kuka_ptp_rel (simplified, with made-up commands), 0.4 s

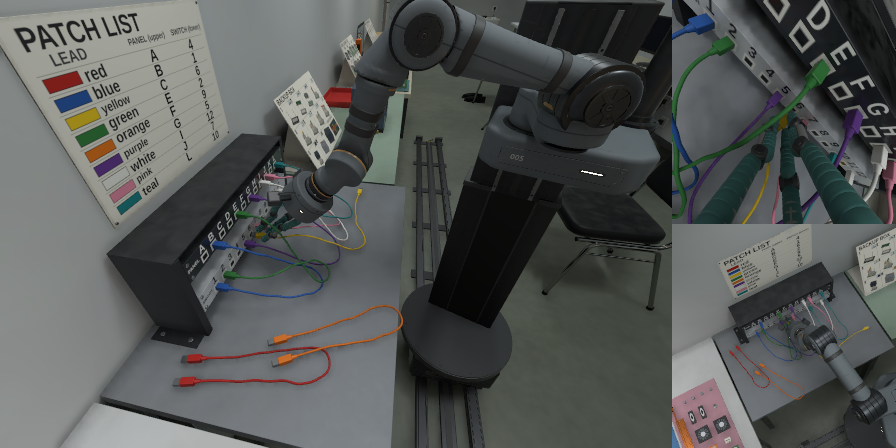R joints -12 74 65 99 21 -33 93, 453 -496 89, 23 -66 -71, 24 -67 70, 16. Torso joints 830. Base. Camera 843 -49 576, -66 -41 -63, -52 86 -1

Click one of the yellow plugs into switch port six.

PTP_REL {A1 1.21, A2 -1.24, A3 0.49, A4 -1.57, A5 0.18, A6 1.27, A7 -0.88}
GRIP(0.0)
